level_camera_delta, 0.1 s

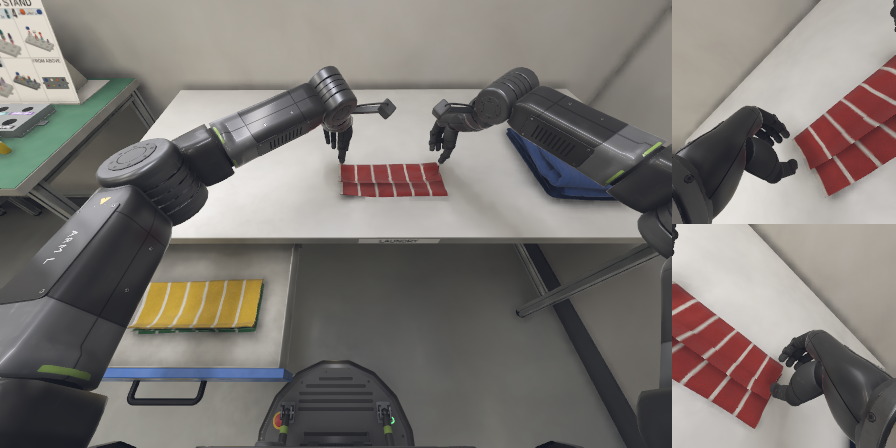R 269 405 532, 0 100 0, -11 0 99, 36, tips 15 22 125, 21 72 125, 4 72 125, -13 72 122, -28 75 109. L 17 404 532, 0 100 0, -10 0 -99, 36, tips 15 -21 124, 21 -72 126, 4 -72 126, -13 -72 122, -28 -74 109. Base. Head 0 47. Camera 1296, 0 81 59, 100 0 0

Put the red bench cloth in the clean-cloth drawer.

R499500500500500500499t500500500i500499500m501499500r500500500l500500500 L499500500500500500499t500500500i500500500m500500500r499500500l500500500 B502480500
